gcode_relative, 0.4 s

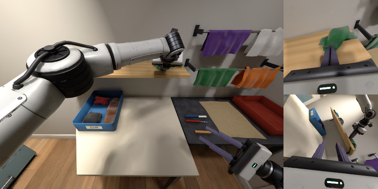R 377 -278 186, 67 74 1, 37 -34 87, 45. L 702 -128 360, 80 -11 -59, -13 -99 0, 5. Base. Head 0 38. Camera 155 0 576, 79 0 -61, 0 -100 0

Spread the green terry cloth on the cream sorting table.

T2 G91 G1 X-0.9 Y0.0 Z0.0 A-0.2 B-0.2 C-0.1 S1.8
